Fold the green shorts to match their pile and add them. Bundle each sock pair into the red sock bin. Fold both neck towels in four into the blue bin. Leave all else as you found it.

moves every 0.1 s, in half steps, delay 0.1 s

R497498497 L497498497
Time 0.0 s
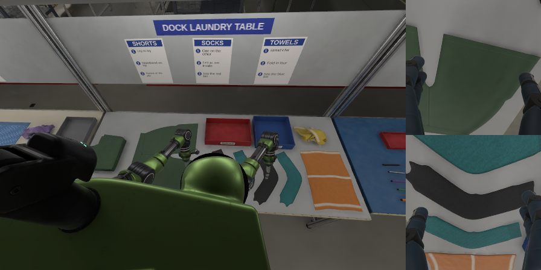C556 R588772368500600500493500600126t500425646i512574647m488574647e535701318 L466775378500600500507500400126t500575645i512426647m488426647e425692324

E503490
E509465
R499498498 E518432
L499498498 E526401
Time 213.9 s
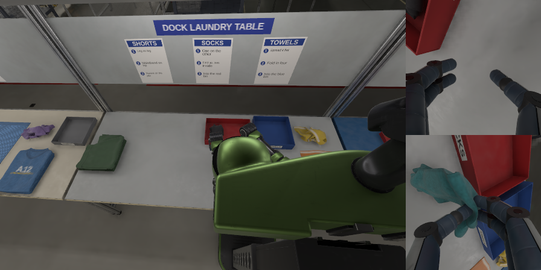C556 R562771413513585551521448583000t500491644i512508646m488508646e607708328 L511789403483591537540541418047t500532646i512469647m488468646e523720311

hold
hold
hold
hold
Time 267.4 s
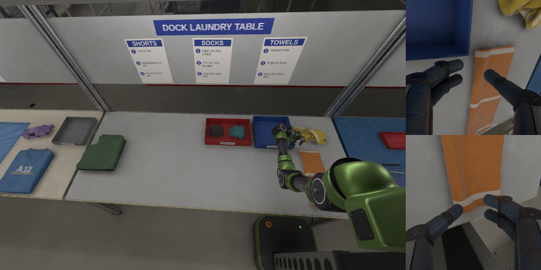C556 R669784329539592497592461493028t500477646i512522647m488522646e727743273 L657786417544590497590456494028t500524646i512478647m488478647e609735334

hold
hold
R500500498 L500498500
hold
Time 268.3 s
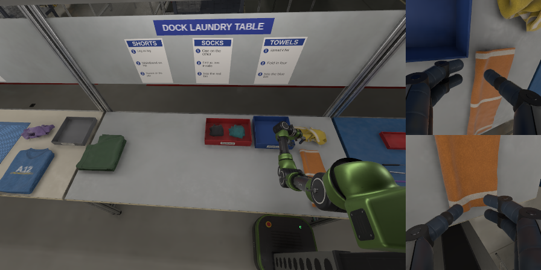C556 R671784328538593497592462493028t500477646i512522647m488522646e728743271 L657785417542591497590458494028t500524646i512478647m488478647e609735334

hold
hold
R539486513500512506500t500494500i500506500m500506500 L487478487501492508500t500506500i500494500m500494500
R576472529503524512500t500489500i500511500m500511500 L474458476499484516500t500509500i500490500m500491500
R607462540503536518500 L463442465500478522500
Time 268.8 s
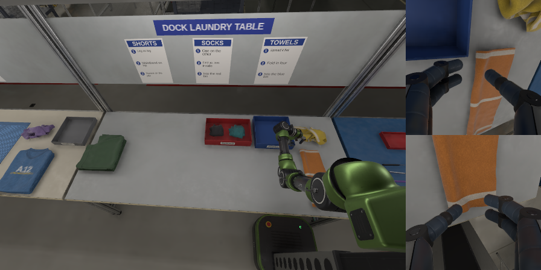C556 R673783329536593496593464491034t500474646i512525647m488525646e728743271 L656783417541591498591459495034t500526646i512475647m488475647e609735334

R615458542505540518500 L459438461500474522500m500495500
R617460544505542518500 L455440459500474522500t500502500
R615460544507544516500 L451442459498472522500
R613464542507544514500 L447448458495472520500
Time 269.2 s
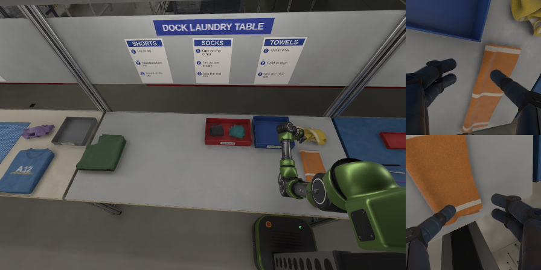C556 R694776337523597491591475466050t500466646i512533647m488533646e724741258 L648773410527596503596473511047t500533646i512468647m488469647e608740322

R607468538509546511500 L445454458495470518500
R599472535509546511500 L441462454495470516500
R593478531509546509500 L438468450495470516500
R586480530509546507500 L434472451495468514500
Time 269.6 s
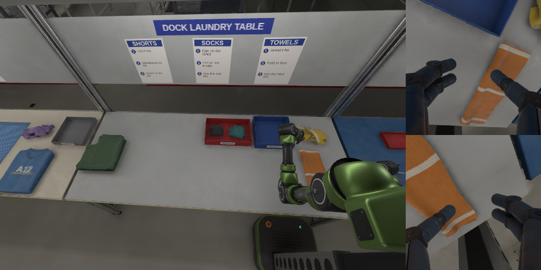C556 R710771343513599490581484443050t500466646i512533647m488533646e714741257 L638766403517598505595482527047t500533646i512468647m488469647e606742314

R582482530508546505500 L434476449495468512500
R580484528508546505500 L430480449495468512500
R578484528508548505500 L430480447495468512500
R574486525508548505500 L428482447495468510500
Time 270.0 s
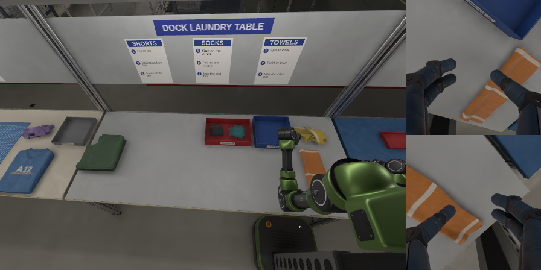C556 R721769348507599492566489426050t500466646i512533647m488533646e710742260 L628763396510599505590489542047t500533646i512468647m488469647e605743308

R572486523508548505500 L426482447495466510500
R568488521508546503500 L424486445495466508500
R564488521508546501500 L422486446495466508500
R558490520506546502500 L422488446494468506500
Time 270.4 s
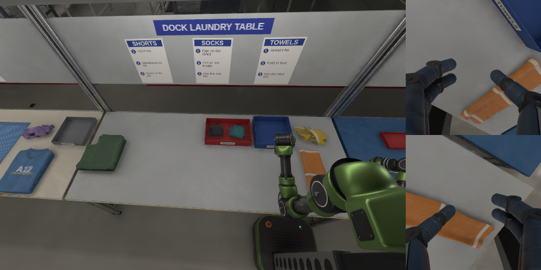C556 R734767352501600496541496409050t500466646i512533647m488533646e707743266 L614760387504600503579495561047t500533646i512468647m488469647e604745298

R555490518506548502500 L422490446494468506500
R549492516506548502500 L422492446494468504500
R545494513506548500500 L422494446496468504500
R539494511504548500500 L420494446496468504500
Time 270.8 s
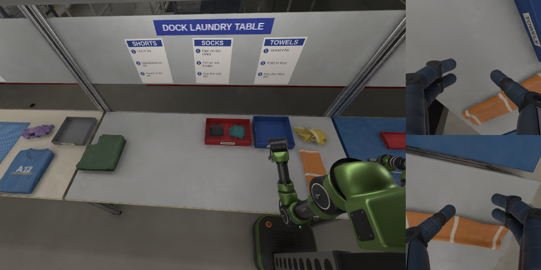C556 R743765355499600499516499401050t500466646i512533647m488533646e707743270 L601759378501600501567499574047t500533646i512468647m488469647e605745291

R533496510504546498500 L424496447498470504500
R523496506502532498500 L445498462498478502500
R512498503502518498500 L470498478
hold
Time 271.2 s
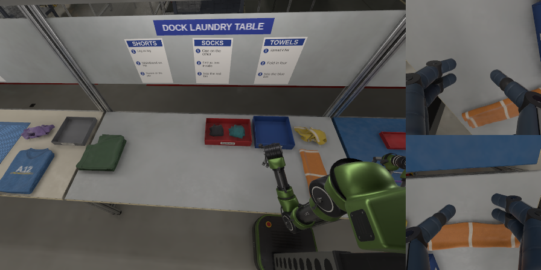C556 R747765357500600500495500400050t500466646i512533647m488533646e708744270 L591758372500600500556500583047t500533646i512468647m488469647e607745287

hold
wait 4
L498500498
hold
hold
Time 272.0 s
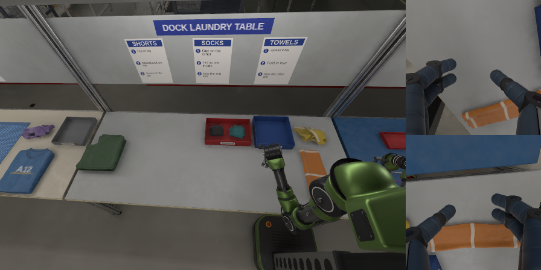C556 R747765357500600500494500400050t500466646i512533647m488533646e707744270 L591758372500600500556500583047t500533646i512468647m488469647e607745287

hold
L500498498
B500506500
B501518500
B502531501
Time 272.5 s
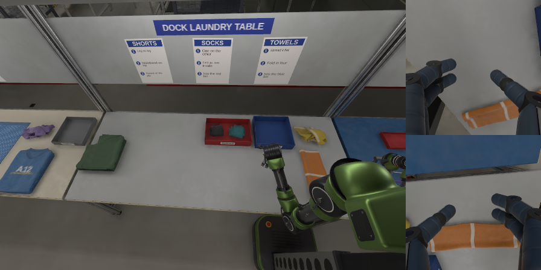C556 R747765357500600500494500400050t500466646i512533647m488533646e705744271 L590758372500600500556500583047t500533646i512468647m488469647e604745287

B503543501
B504552502
B504559502
B504563502
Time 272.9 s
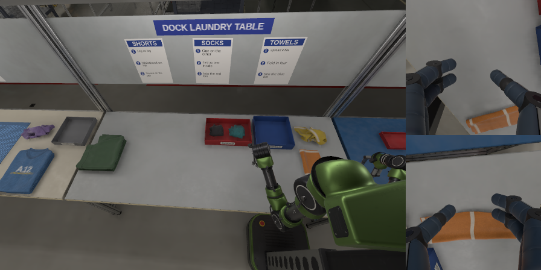C556 R727765360500600500495500400050t500466646i512533647m488533646e684744274 L570758374500600500555500583047t500533646i512468647m488469647e583745290

B504564501
B504561501
B504556502
B504550502
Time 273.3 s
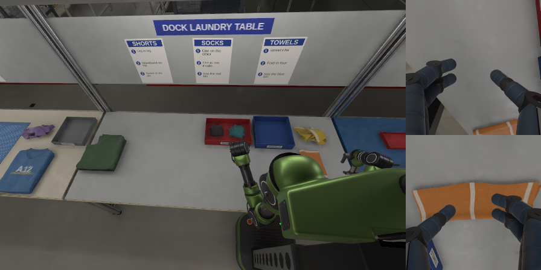C556 R700765364500600500495500400050t500466646i512533647m488533646e659744278 L544759378500600500555500583047t500533646i512468647m488469647e558745293

B503540501
B502529500
B501516500
R508502496
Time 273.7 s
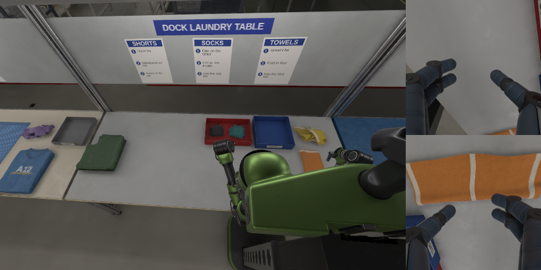C556 R684765367500600500495500400050t500466646i512533647m488533646e645744280 L527759380500600500555500584047t500533646i512468647m488469647e544745295

hold
hold
hold
hold
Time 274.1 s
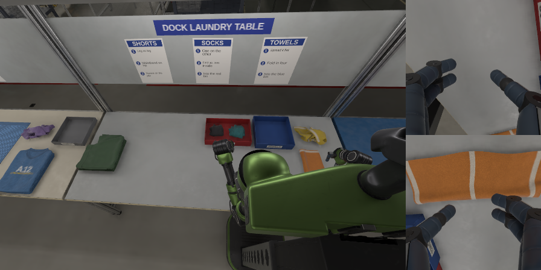C556 R685765366500600500495500400050t500466646i512533647m488533646e645744279 L529758380500600500555500584047t500533646i512468647m488469647e545745295

hold
hold
hold
hold
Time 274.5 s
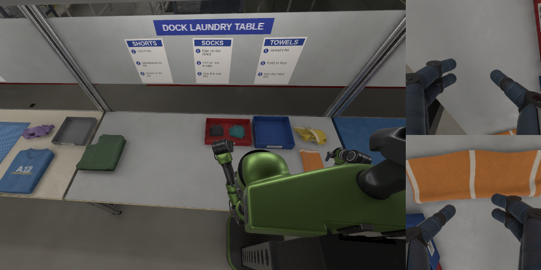C556 R684765367500600500495500400050t500466646i512533647m488533646e645744279 L528758380500600500555500584047t500533646i512468647m488469647e545745295

R502500498
R500506498e500508500 L500506498e500508500
R498518498e500520500 L498520498e500520500
R498536498e500536500 L500536498e500536500
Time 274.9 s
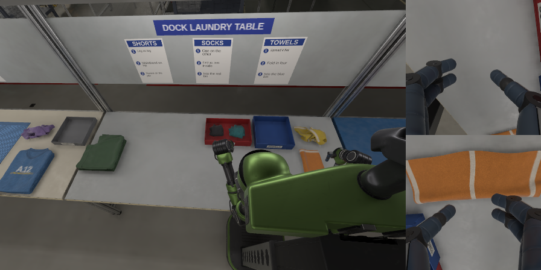C556 R684766367500600500495500400050t500466646i512533647m488533646e645745279 L528759380500600500555500584047t500533646i512468647m488469647e545746295

R500552498e498548498 L500552498e502548496
R502564498e498554496 L500562498e502554494
R502564498e498556496 L500564498e502556494
R500560498e498556498 L500560498e502556498
